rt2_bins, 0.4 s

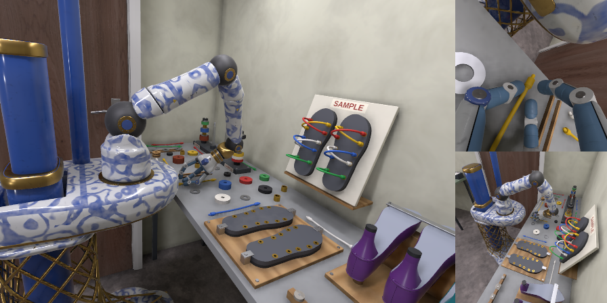R 297 123 23, -76 19 -62, -9 91 39, 21, tips 0 -18 146, 16 9 146, -16 9 146. Base. Camera -55 -769 451, 50 82 -29, 86 -49 9

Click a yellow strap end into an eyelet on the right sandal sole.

0 127 128 126 128 128 128 227 128 131 128 125 127 128 131 127 128 128 128 128
